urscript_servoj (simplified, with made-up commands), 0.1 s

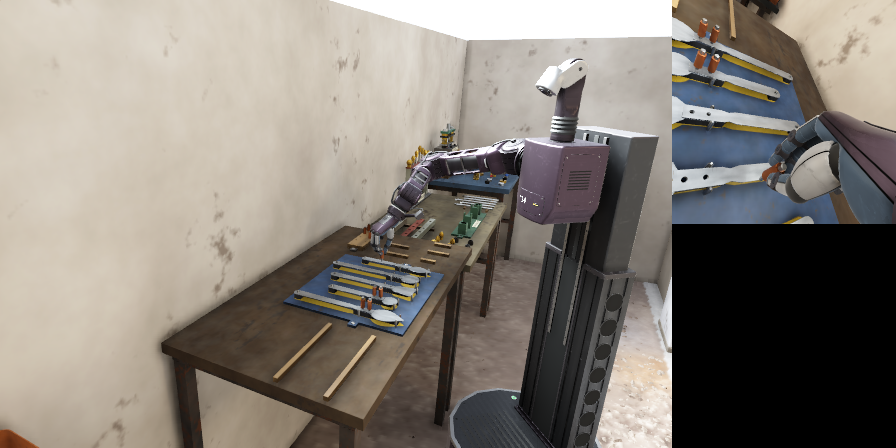R joints 66 59 -84 114 42 -58 56, 497 -185 914, 0 0 -100, 98 19 0, 3, tips 13 30 104, 20 48 105, 4 45 105, -9 36 47, -18 35 43. Torso joints 704. Base. Camera 922 1104 1462, -20 -93 -32, -98 20 1
servoj([1.1452, 1.0266, -1.4733, 1.9938, 0.7274, -1.0062, 0.9860])
rq_move(245)
set_thumb([0.013, 0.030, 0.104])
set_index([0.020, 0.048, 0.105])
set_middle([0.004, 0.045, 0.105])
set_ring([-0.009, 0.036, 0.047])
set_little([-0.018, 0.035, 0.043])
set_torso([0.704])
set_base([0.000, 0.000, 0.0000])

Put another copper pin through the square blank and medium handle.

servoj([1.1494, 0.8681, -1.4731, 1.9956, 0.6648, -1.1327, 1.0947])
rq_move(255)
set_thumb([0.014, 0.041, 0.101])
set_index([0.019, 0.041, 0.103])
set_middle([0.004, 0.041, 0.103])
set_little([-0.018, 0.034, 0.044])
set_base([0.000, 0.000, 0.0001])
